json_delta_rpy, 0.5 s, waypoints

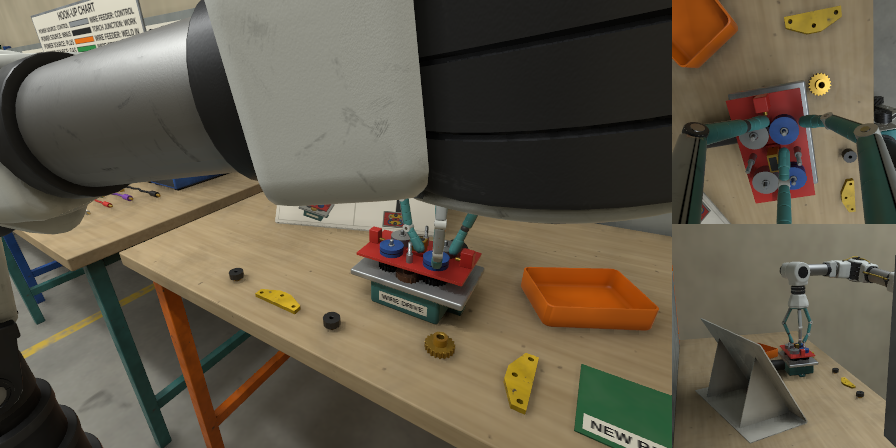R 464 -451 932, 0 0 -100, -75 67 0, 43, tips 0 -28 200, 24 14 200, -24 14 200. Base. Camera -4 -593 1205, 74 52 -42, 55 -83 -5

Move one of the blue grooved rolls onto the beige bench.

{"arm": {"position": {"x": 0.2, "y": -0.4, "z": -7.0}, "rotation": {"roll": 0.0, "pitch": -0.1, "yaw": 0.0}, "grip": 0.11, "thumb": {"thumb_x": 0.0, "thumb_y": 12.1, "thumb_z": -2.6}, "index": {"index_x": -13.3, "index_y": -7.9, "index_z": -3.5}, "middle": {"middle_x": 13.1, "middle_y": -7.9, "middle_z": -3.5}}, "base": {"forward": 0.0, "left": -0.1, "turn_left": 0.0}}
